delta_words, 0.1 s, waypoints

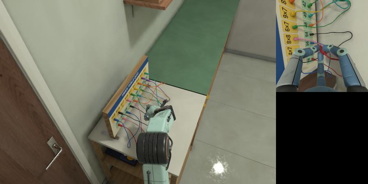R 1 1021 765, -36 73 59, 27 68 -68, 10, tips 0 -16 147, 12 2 145, -11 1 143. Base. Camera 1198, -4 73 68, 100 6 0

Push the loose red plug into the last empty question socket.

R left 36 up 13 away 11 tipaway 3 ccw 18 tipleft 1 close 10t500500500i484496491m515499493 B500500501
